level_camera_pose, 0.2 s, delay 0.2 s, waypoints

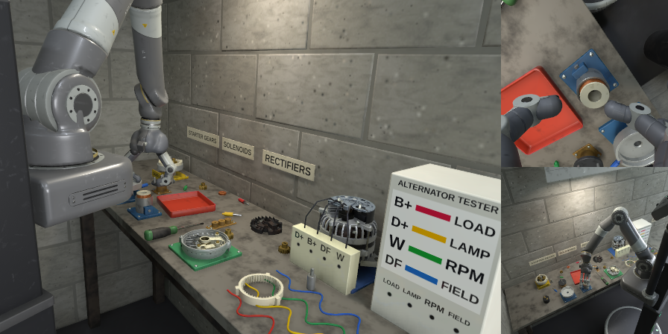R -308 361 1106, -6 100 0, -100 -6 6, 48, tips 0 -38 162, 30 105 171, 0 33 160, -30 105 171. Base. Camera 472, 1 26 97, 100 -5 0
R423590526494600500400494506048t500500500i500500500m500500500r500500500 B500500500

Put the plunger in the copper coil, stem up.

R444590517494600501401493516049t500501497i500518487m500502501r500518487
